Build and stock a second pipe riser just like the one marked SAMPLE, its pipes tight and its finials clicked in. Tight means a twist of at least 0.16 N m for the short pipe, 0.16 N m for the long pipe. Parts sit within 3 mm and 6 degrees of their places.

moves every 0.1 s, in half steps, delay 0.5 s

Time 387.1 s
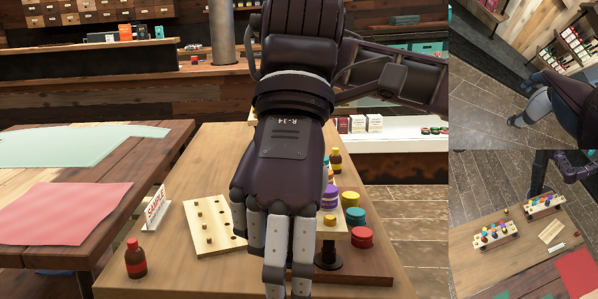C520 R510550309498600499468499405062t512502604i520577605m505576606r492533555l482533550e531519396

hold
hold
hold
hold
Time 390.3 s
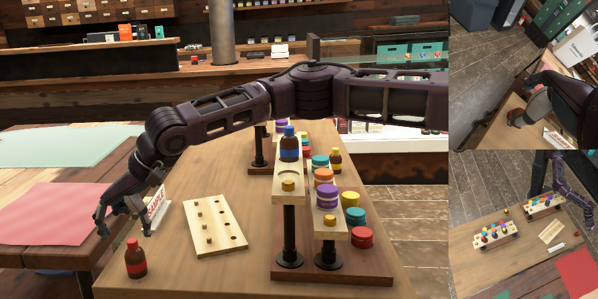C520 R449589391500600499401500512062t512502604i520577605m505576606r492533555l482533550e536536409

hold
hold
R502498499
R502502499t500505500i500496500m500496500
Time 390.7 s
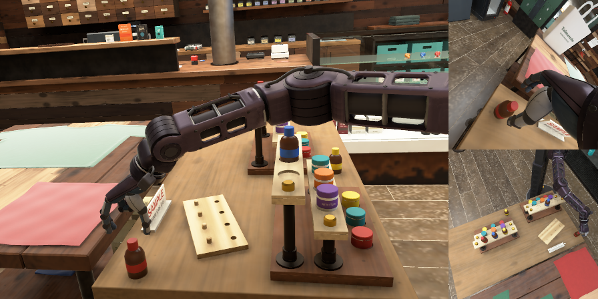C520 R446595402500600500403500525062t512502604i520577605m505576606r492533555l482533550e535538407

R502520499i500498500m500498499
R502542499t500504500i500496500m500497500
R502554499t500506500m500497500
R503554498t500501500i499500500m500499500
R503544498500500500500i500499500
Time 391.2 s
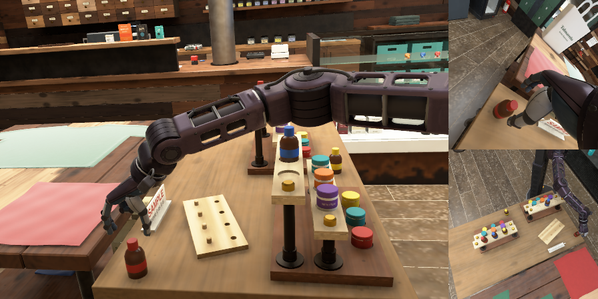C520 R446595402500600500403500525062t512502604i520577605m505576606r492533555l482533550e535538407

R503530498t500498500
R502514499i500499500
hold
hold
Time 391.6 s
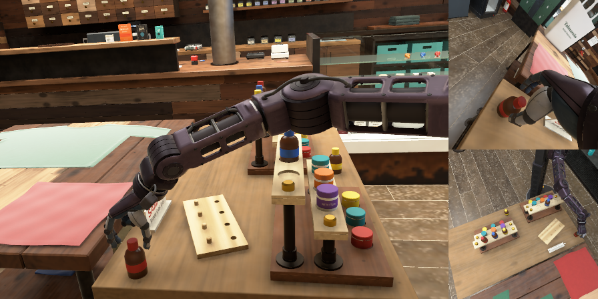C520 R446604402500600500403500525052t513508605i520573605m505572605r492533555l482533550e534541406

hold
hold
hold
R503496498
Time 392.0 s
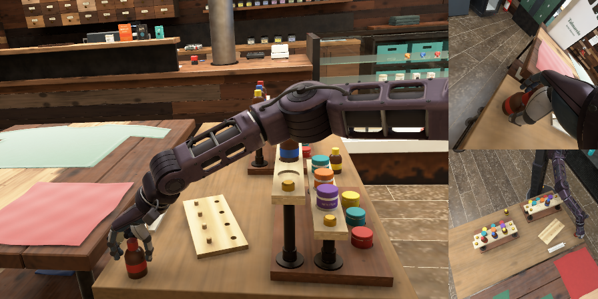C520 R446610402500600500403500525053t513507605i520572605m505573605r492533555l482533550e533544404

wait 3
R504500500t500505500i500496500m500495500
hold
Ri500496500m500495500
Rt500504500i500495500m500495500
Rt500504500i500495500m500495500
Rt500504500i500495500m500495500
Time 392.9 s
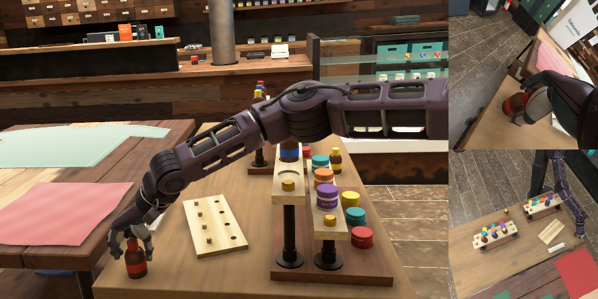C520 R446610402500600500403500525053t512507605i520572605m505573605r492533555l482533550e533544404

Rt500504500i500495500m500495500
Rt500499500i500494500m500495500
Ri500494500m500501500
Rt500505499i500498499m500499499
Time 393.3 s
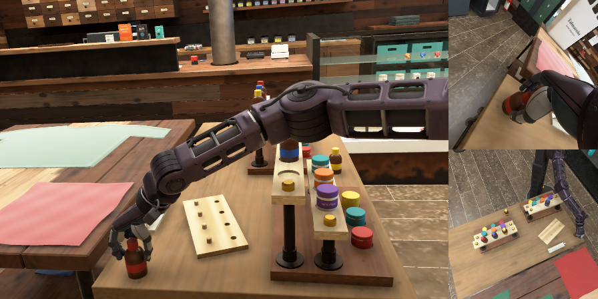C520 R447610402500600500403500525044t513511605i520568605m505568605r492533555l482533550e533544404

Rt501515498i500498499m500497499r500500498l500501498
Rt502520496i499495498m500493498l501500498
Rt501514498i499495499m500494499r500500497
R502486496i499492499m500492498l501500498
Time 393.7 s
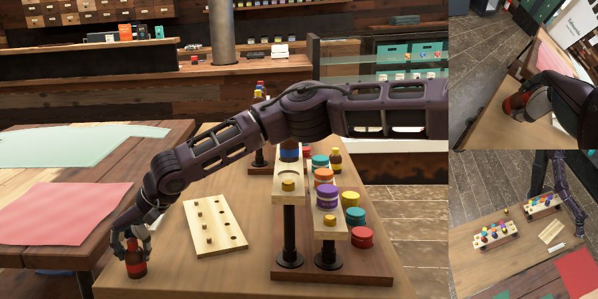C520 R447610402500600500403500525036t513513605i520562606m505562605r492533555l482533550e533544404

R503464493500498500500t501513498r500500498
R507438481500494500500r500500498l500500498
R511418460500488500500t501515497r500500498l500500498
R514410442500480500500t501517496i499492498m500492497r500500498
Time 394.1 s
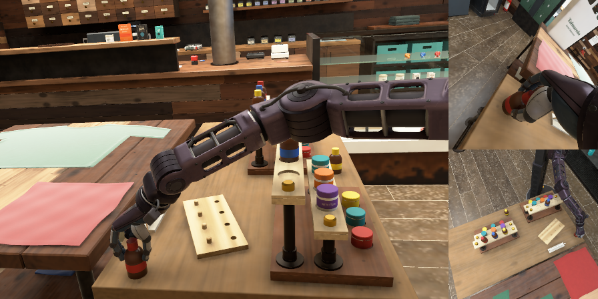C520 R447610402500600500403500525034t513516604i520562605m505563605r492533554l482533548e533544404

R516410427500474500500t501519496i499491498m500491497r500500498l500500498e508466509
R518416418500472500500r500500498l500501498
R518420411500470500500r500501498
R519426408500468500500
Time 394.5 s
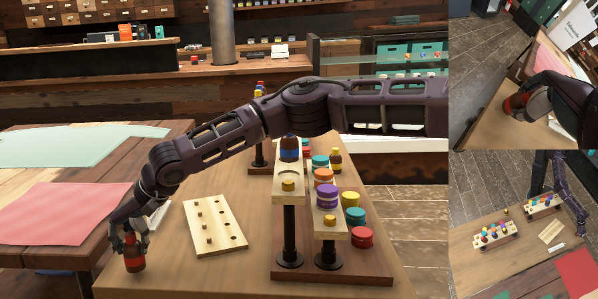C520 R447604401500600500403500524034t513515605i520561606m505562605r492533552l483533546e534541406

R518426407500468500500
R518428407500468500500
R519430406499468498500t502519496r500501499l500501499
R518434411501468497500
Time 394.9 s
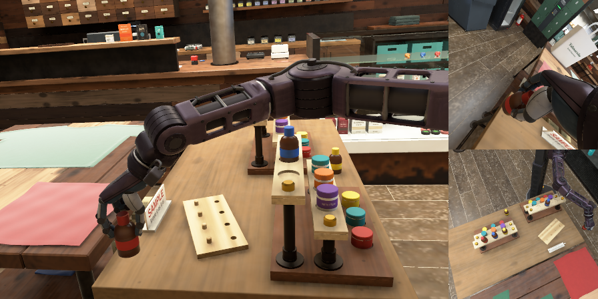C520 R450586387499600500400499507033t513515604i520561605m505562605r492533550l482533544e536535409

R516438420500472500500
R514450435500478500500e490476473
R513462452500484500500r499501499e490478476
R508476471500490500500e496484486
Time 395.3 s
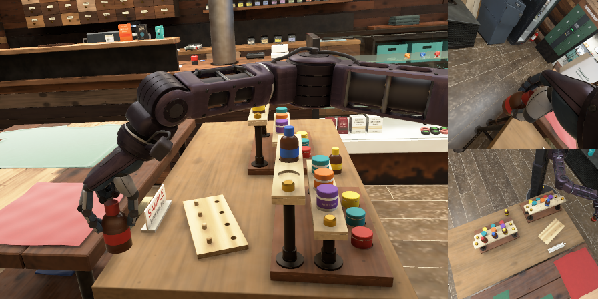C520 R453571368499600500401499485033t513515604i520561605m505562605r492534548l482534543e535530406

R505488485e499494494
hold
hold
hold
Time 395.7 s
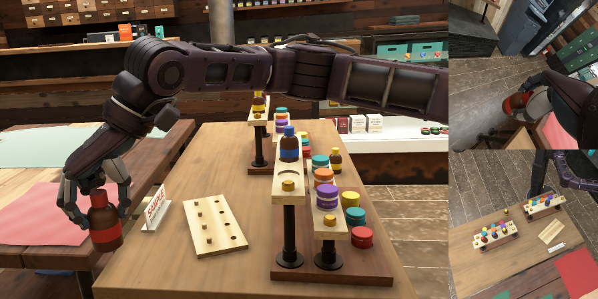C520 R456558351500600501406500465033t513515605i520561605m505562605r492535547l482535543e532525399

B500500498
B500500492
B500500483
B500500473
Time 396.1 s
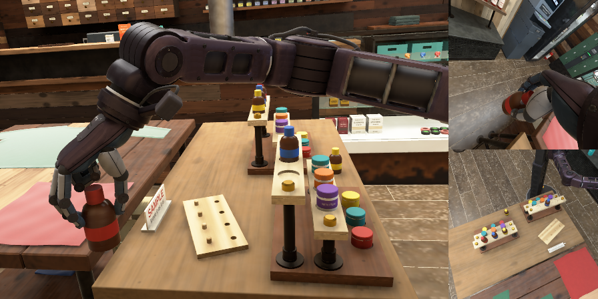C520 R457556348500600501408500461033t513515605i520561605m505562605r491536547l482535542e531523397

B500500464
B500500456
B500500449
B500501442
B500501436
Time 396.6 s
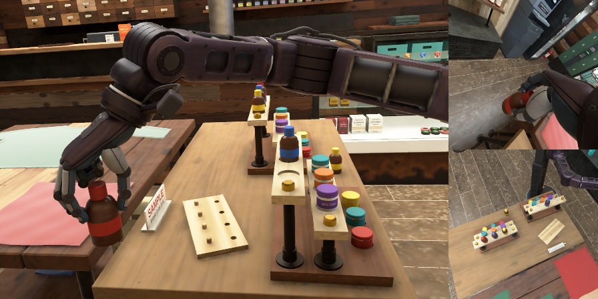C520 R457556352500600501407500464033t513515605i520561605m505562605r491536547l482535542e532523400

B500500430
B500500427
B500500423
B500501421
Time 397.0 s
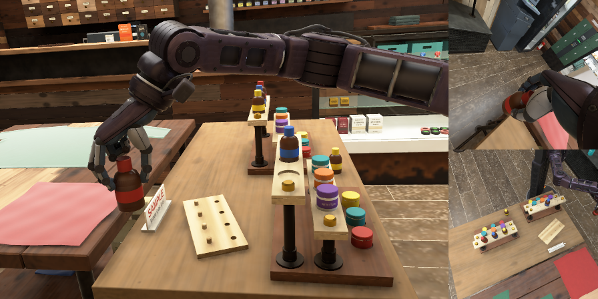C520 R460556375500600501403500476033t513515605i520561605m505562605r491536547l482535542e541523413

B500501419
B500500419
B500500420
B500500423
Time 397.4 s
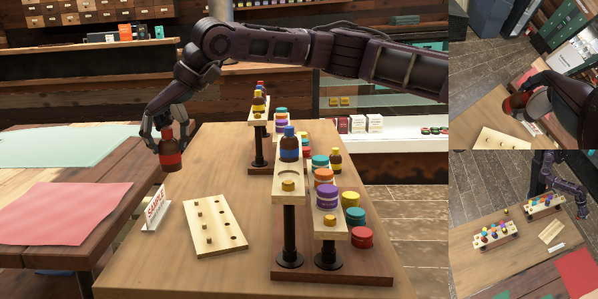C520 R470556406500600501400500494033t513515605i520561605m505562605r491536547l482535542e559523430

B500501425
B500501430
B500500434
B500500440
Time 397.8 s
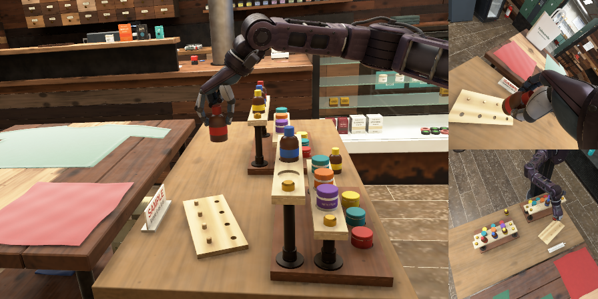C520 R495555448500600501402500521033t513515605i520561605m505562605r491536547l482535542e584523446

B500500447
B500500455
B500500463
B500501471
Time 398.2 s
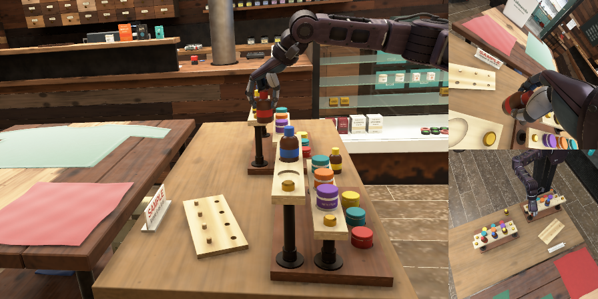C520 R523556477500600500410500543033t513515605i520561605m505562605r491536547l482535542e610523455

B500500480
B500500490
hold
hold
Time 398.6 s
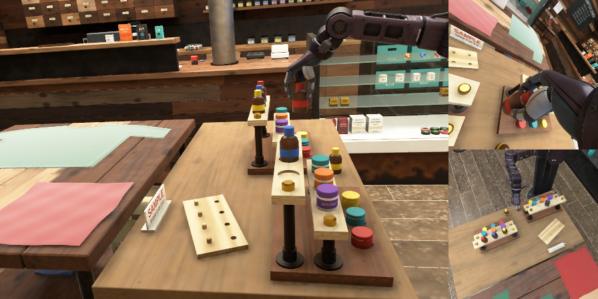C520 R546556492500600500417500556033t513515605i520561605m505562605r491536547l482535542e630523457

hold
hold
hold
R490496480500494500500
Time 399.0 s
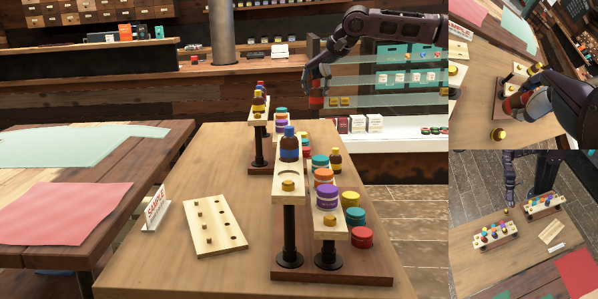C520 R558555498500600500422500562033t513515605i520561605m505562605r491536547l482535542e637523457

R479494459500486500500
R465492437500478500500
R457492423500472500500
R451492413500468500500
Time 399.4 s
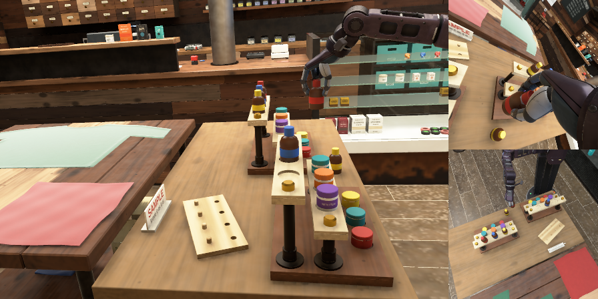C520 R558556498500600500422500562033t513515605i520561605m505562605r491536547l482535542e637523457

R449492409500468500500e476490496
R447492406498466501500e471486495
R448494408498466501500
R449504409500466500500
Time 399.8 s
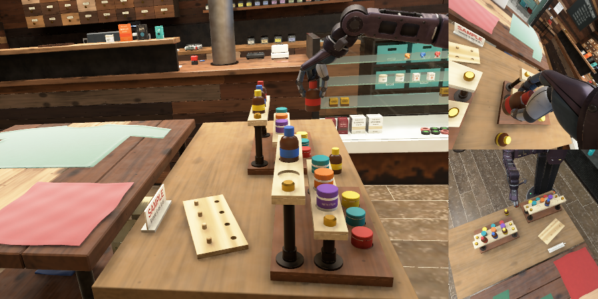C520 R553555489500600501415500553033t513515605i520561605m505562605r491536547l482535542e636523457

R452514415500468500500
R461528430497476499500
R473538449497482499500
R487540471
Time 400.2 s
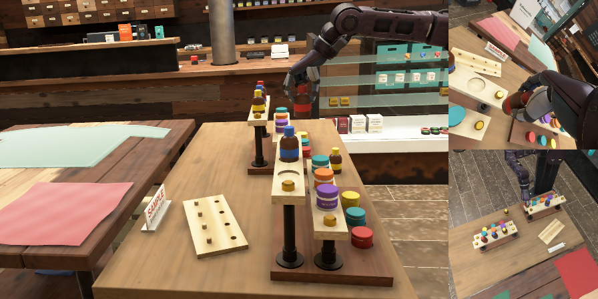C520 R542554471500600500405500531033t513515605i520561605m505562605r491536547l482535542e631521456

R497534488501496502500
R500520496
R501506497
hold
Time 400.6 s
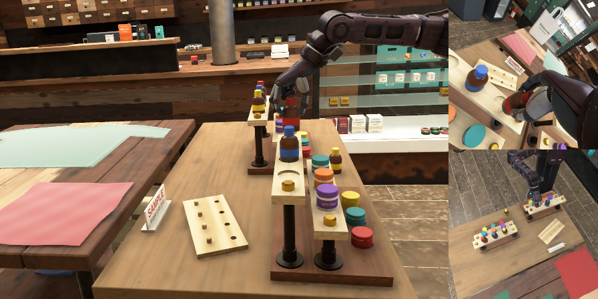C520 R533558455501600500401501512033t513515605i520561605m505562605r491536547l482535542e623522455

hold
hold
hold
hold
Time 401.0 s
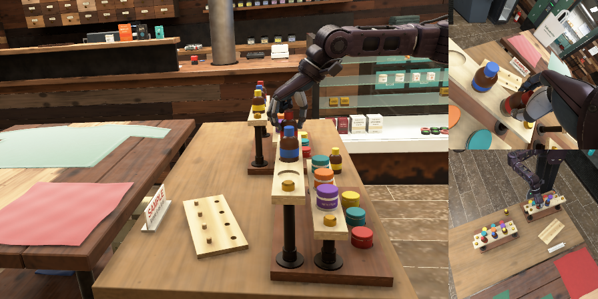C520 R532564453500600500400500508033t513515605i520561605m505562605r491536547l482535542e622525455

R501500497
R502504499497500499500
R502506499
R501506497500500500500
R501504497e504496500
R501506497
R501504497
R502506496
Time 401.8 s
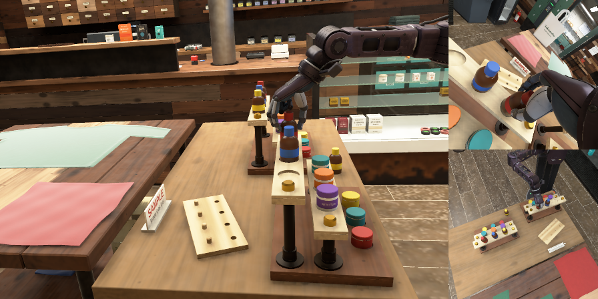C520 R532565453500600499400500509033t513515605i520561605m505562605r491536547l482535542e622525456

hold
R501500497
hold
hold
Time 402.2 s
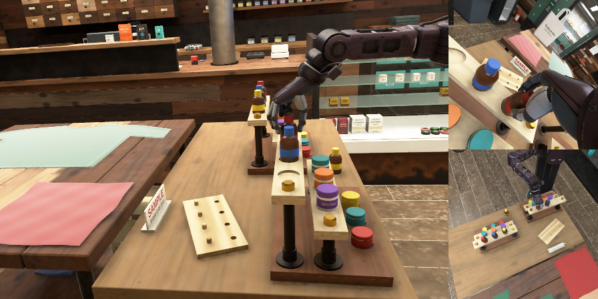C520 R532566453500600499400500509033t513515605i520561605m505562605r491536547l482535542e622525456

hold
R501500497t501510499i499495499m500495499
Rt499500500i500499500m500499500
Rt500498500i500502500m500502500
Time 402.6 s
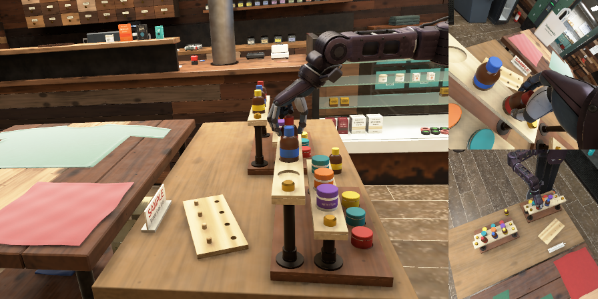C520 R532567453500600499400500509033t513515605i520561605m505562605r491536547l482535542e622525456

R501496497t500496500i500505500m500504500
R501478497t500491500i500512500m500511500r500500501l500500501
R500460500t500487500i500515500m500515500r500499505l500498504
R501454513500502500500t500491500i500511500m500511500r500499504l500499503
R506460532m500505500l501498505
R510480557500506500500r500498503
R515500580500508500500l501499503
R522518592502510499500r500499503e509512504
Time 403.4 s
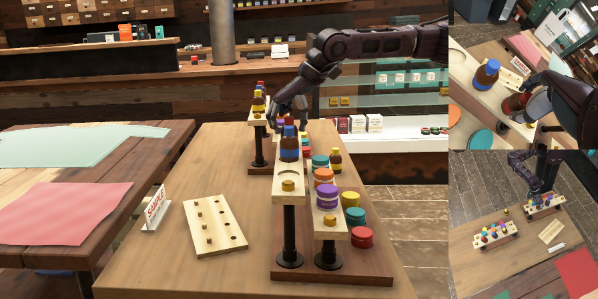C520 R532566453500600499400501509043t513511605i520566606m505566605r491536547l482535543e622525456

R531526596503510501500l500500501e513514506
R541532592503510501500l500500501e519520507
R550538589501512502500r500501501e522524510
R557540580501512502500
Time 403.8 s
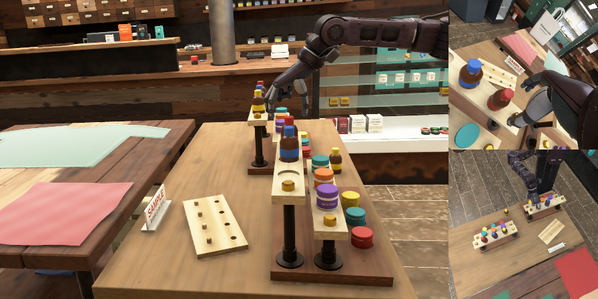C520 R533559462500600499401501512063t513502605i520577606m505577605r491534552l482533548e622523455

R565544575502512499500
R571546565502510499500r500500501
R575550557502510499500
R577554549503510501500
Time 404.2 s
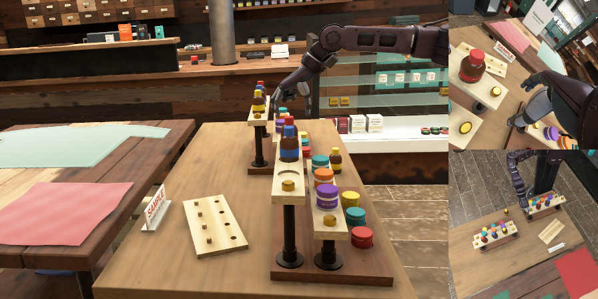C520 R540565482500600499402501518063t513501605i520577606m505577605r491533554l482532549e624527456

R577558541501508502500
R575566534500508500500
R568572526502508499500
R550572516
